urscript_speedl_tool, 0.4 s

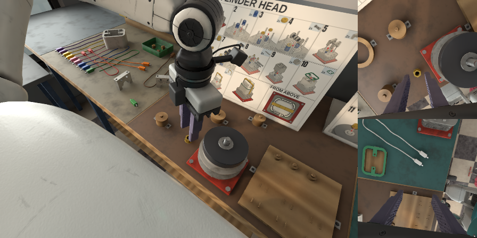R 354 261 20, 0 100 0, -62 0 -79, 70. L 28 351 252, 0 100 0, 44 0 -90, 36. Base. Camera 1254, 0 77 64, 100 0 0

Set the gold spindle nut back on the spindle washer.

speedl(in_tool([0.000, 0.000, 0.000, 0.00, 0.00, 0.00]), a=5) # right
rq_move(116) # right
speedl(in_tool([0.000, -0.001, 0.016, 0.00, 0.00, 0.00]), a=5) # left
rq_move(183) # left
set_base([0.000, 0.000, 0.000])
